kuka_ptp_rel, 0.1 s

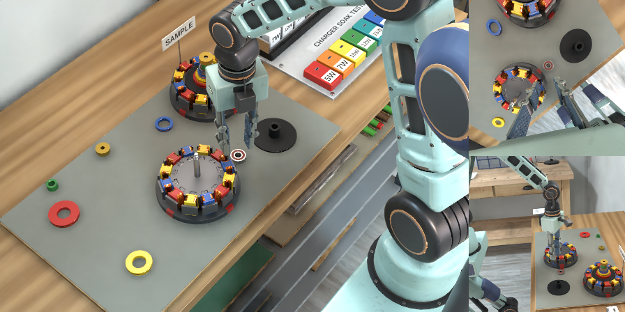R joints 15 17 11 119 -5 44 29, 432 -42 106, 0 -1 -100, -50 -87 1, 35. Torso joints 306. Base. Camera -117 623 1106, 41 -49 -77, -77 -64 0

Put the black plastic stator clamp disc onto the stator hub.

PTP_REL {A1 2.65, A2 0.66, A3 -0.98, A4 -1.02, A5 0.28, A6 0.27, A7 -3.83}
